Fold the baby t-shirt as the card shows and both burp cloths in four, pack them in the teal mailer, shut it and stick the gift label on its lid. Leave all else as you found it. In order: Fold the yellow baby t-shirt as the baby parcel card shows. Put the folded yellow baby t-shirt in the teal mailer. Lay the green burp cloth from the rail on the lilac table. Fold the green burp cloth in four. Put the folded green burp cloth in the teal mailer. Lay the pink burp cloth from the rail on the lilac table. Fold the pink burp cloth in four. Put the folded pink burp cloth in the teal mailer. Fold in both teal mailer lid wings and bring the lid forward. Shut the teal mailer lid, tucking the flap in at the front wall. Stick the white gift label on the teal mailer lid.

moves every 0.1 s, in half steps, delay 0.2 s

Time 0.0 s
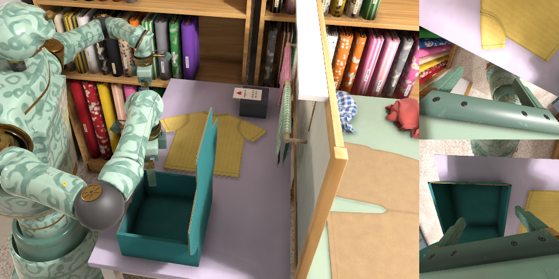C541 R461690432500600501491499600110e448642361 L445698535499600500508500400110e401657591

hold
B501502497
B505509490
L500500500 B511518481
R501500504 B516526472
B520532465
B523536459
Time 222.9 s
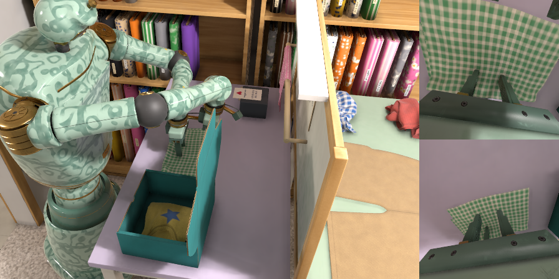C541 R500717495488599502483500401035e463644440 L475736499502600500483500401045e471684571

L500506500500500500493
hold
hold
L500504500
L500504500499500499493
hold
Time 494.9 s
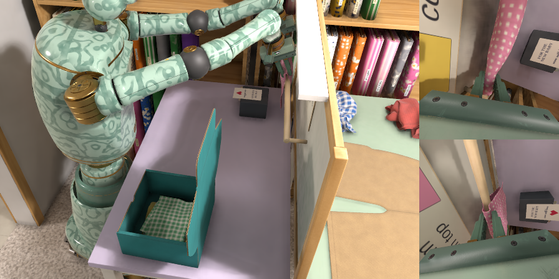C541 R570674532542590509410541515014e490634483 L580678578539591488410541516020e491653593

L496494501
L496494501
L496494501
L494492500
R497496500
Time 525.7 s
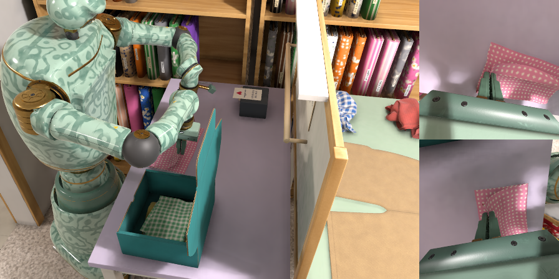C541 R475721485490599503402489516003e459653414 L479722531491600502482500402003e473671602

R463454506501500504500 L472454503501504507500e508472500
R463458506500500506500 L472458503501504507500
R463464506500500508500 L473466501501502507500
R465468504501502507500 L476470501501502507500
R462470504501502507500 L473472501501504507500
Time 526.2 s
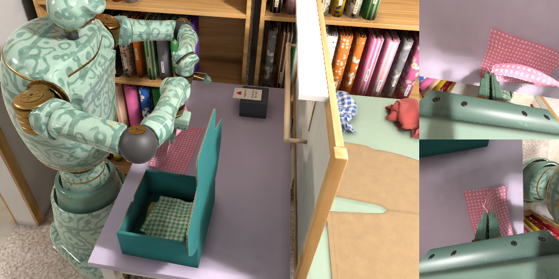C541 R466709486485599504402485515003e458648413 L473711532485599503480500402003e475663602

R462470504501502507500 L472472503501502507500
R462474507501500507500 L472474503500502506500
R463478506501500507500 L472478503500502506500
R463484506500502506500 L473484501501502507500
R465488504500502506500 L475490503501502507500
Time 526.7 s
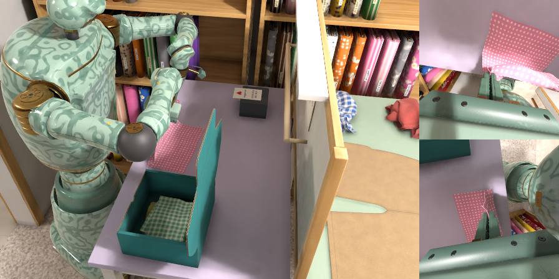C541 R456702487479598505404479516003e458647412 L466704532480598504478499403003e476658602

R466494506 L476494501500504506500
R466498506501500504500 L477498503
R470500504501500504500 L482500501500502503500
R477500503 L486500503500502503500
R487498501
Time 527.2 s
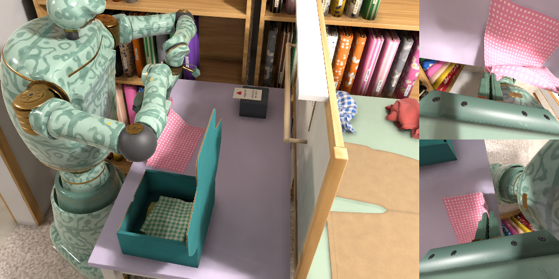C541 R448700488475597506405475517003e458649412 L460702533476597505476499403003e476657602

hold
hold
hold
R500500500
hold
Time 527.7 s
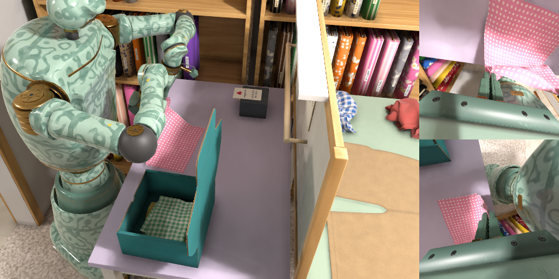C541 R445700488474597506405474517003e458649413 L459702533475597505475498403003e476657602

hold
R497504500 L499504499e499512499
R497512500 L497510500
R496520501 L497518500
R496526501 L497524500
R496530501 L497528500
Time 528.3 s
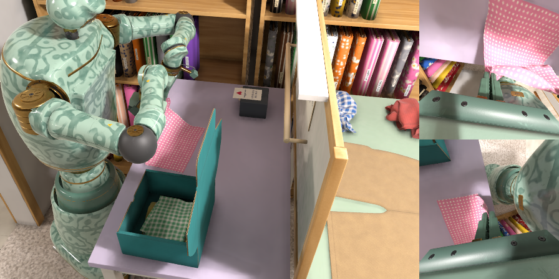C541 R445702488474597506405474517003e458650413 L458704533475597505475498403003e475660602

R494530500 L497530500
R494526500 L497526500
R497522500 L499520499499502499500
R500514500 L501514499
R504508499 L504508499
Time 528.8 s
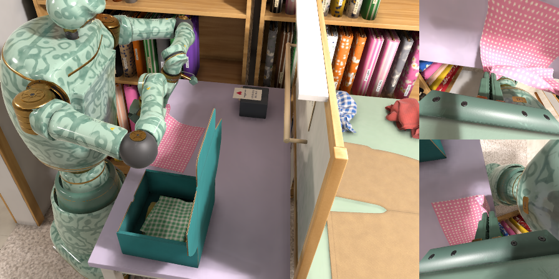C541 R444709489474596506405474517003e458655413 L458711533475597505475498403003e474665602

R508506497501502499500 L508504497500500497500
R514504497 L513504496
R517504494499502499500 L518504496499500496500
R520504494499502499500 L520504497
R523504494 L521504496499502496500
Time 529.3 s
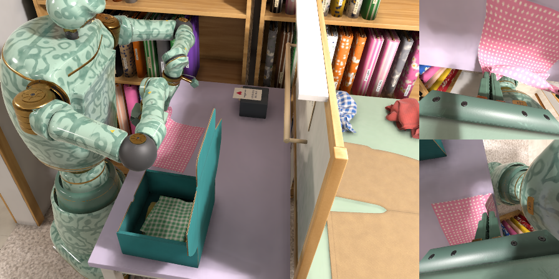C541 R447712488475597507405474518003e458655412 L460713532476597504474498403003e474666602

R523502494501502499500 L523504494
R521504493500502497500 L523504494500502497500e501510493
R521506493 L521506496499500496500
R521508493499502499500 L520508494499502496500
R523508494500504497500 L520508494499502496500
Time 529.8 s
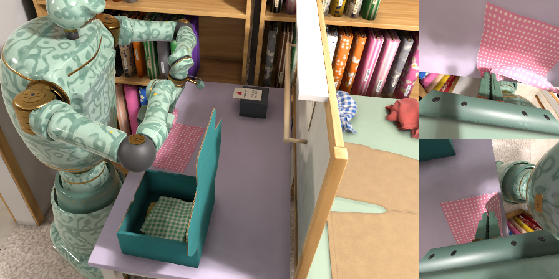C541 R453713486476597507405476519003e457655411 L466715531479598504473498404003e474668601

R523510494499504496500 L520510494500502494500
R521512493499504496500 L523512494499502493500
R523514494499504496500 L523514494
R523516494499504496500 L523516494499502496500
R521518493499504496500 L520516494500502494500
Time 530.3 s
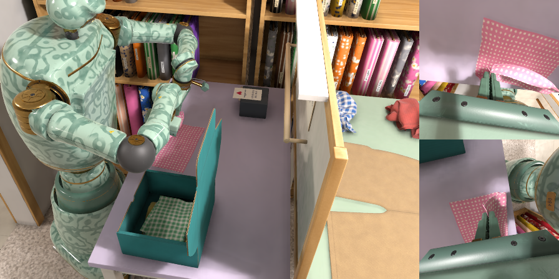C541 R459716485479598507405478523003e457655410 L472718529483599503471498404003e474670600

R520518494499504496500 L518516496499504493500
R520518494499504496500 L518516496499504493500
R520518494499504496500 L520518494
R520520494500504494500 L520520494499502496500
R521522493500504494500 L520520494499502493500
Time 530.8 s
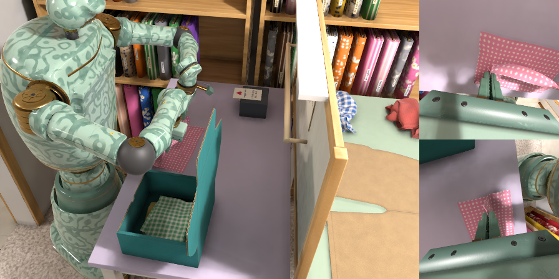C541 R464721483482598506405481526003e456657410 L477722528488599502469498405003e474673598

R520522494499504496500 L517520494499502493500e493524496
R516520496 L516518496497502494500e494524494
R511514497500502497500 L511514497499504496500e494518497
R508508497500504497500 L508508497499502496500
R504504499 L504502499
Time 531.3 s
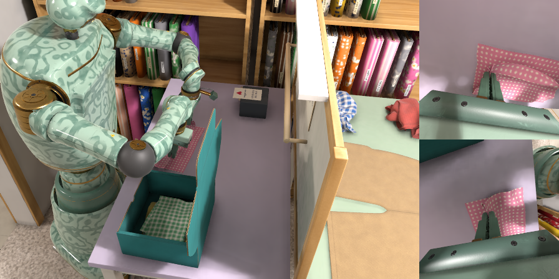C541 R469726482486599506406485529003e456660410 L482727527492600501467498406003e473679597

R500502500
hold
hold
R503504500499500499500 L501506499501502499500
R506510500499500496500 L506512500
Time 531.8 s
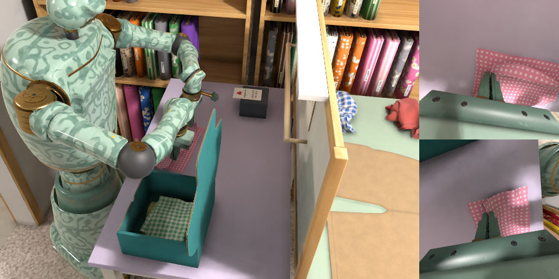C541 R470727482487599506406486531003e456660410 L483728526493600501466498406003e472679597

R510516499499500496500 L510518501500502497500
R511518500499502496500 L511518503499502496500
R511518500 L510518501499502496500
R508514500499500496500 L508514500500502497500
R504508499 L506508500
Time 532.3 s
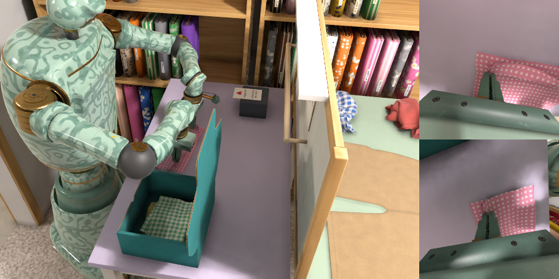C541 R473731482490599505406488532003e456662411 L485732527495600501465499406003e471682597

R500502500
hold
hold
R504500499500500500510 L500500506500500500510
R508500497500500500522 L501498510500500500522
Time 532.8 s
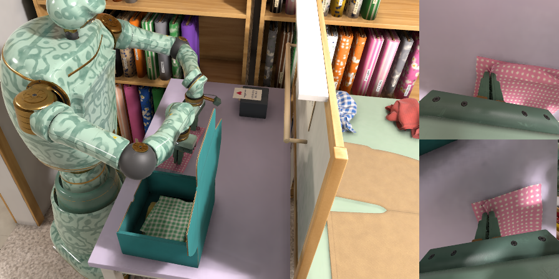C541 R474732482491599505406490532003e456662412 L486734527496600501464500407003e471683596

R513498496 L504498513
R513498496500500500512 L506498514499500499512
R513498496 L504498513
R511496497 L503496511
R508488500500498497500 L500488508
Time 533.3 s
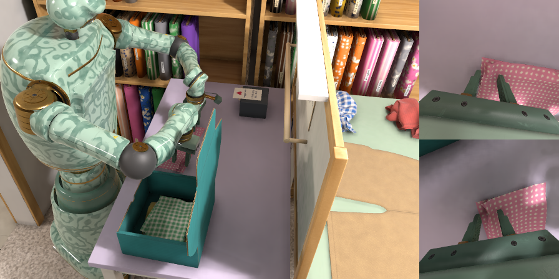C541 R477732481491599505406490532037e457662412 L487733530497600500464499407037e470682599

R504478501500494497500 L497478506
R501468504500492497500 L494468506
R503464506499490496503 L492462506503500500503
R503466508499488496500e508468509 L489466506
R503474511499486496500 L487474504500500500500
